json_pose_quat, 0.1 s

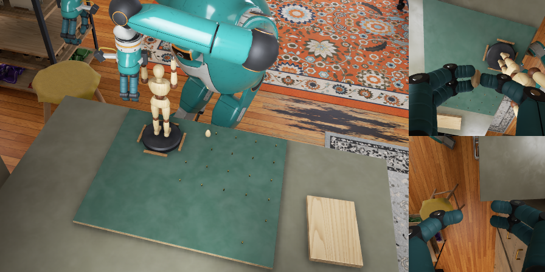R 423 -198 256, 1 0 -100, 86 51 1, 35, tips 0 -27 129, 12 26 131, -12 25 131. L 497 158 300, 3 1 -100, -76 -65 -4, 5, tips 0 12 129, 12 -10 131, -12 -11 131. Base. Camera 940 777 990, -51 -42 -75, -68 73 5
{"right": {"position": [0.423, -0.198, 0.256], "rotation": [0.003, 0.494, 0.869, 0.004], "gripper": 0.035, "thumb": [0.000, -0.027, 0.129], "index": [0.012, 0.026, 0.131], "middle": [-0.012, 0.025, 0.131]}, "left": {"position": [0.497, 0.158, 0.300], "rotation": [0.014, -0.909, 0.416, -0.013], "gripper": 0.005, "thumb": [0.000, 0.012, 0.129], "index": [0.012, -0.010, 0.131], "middle": [-0.012, -0.011, 0.131]}, "base": [0.000, 0.000, 0.000]}

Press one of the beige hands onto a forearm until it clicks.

{"right": {"index": [0.012, 0.025, 0.131]}, "left": {"position": [0.456, 0.162, 0.333], "rotation": [0.015, -0.898, 0.440, -0.008], "gripper": 0.000, "thumb": [0.000, 0.009, 0.127], "index": [0.012, -0.006, 0.129], "middle": [-0.012, -0.007, 0.129]}}
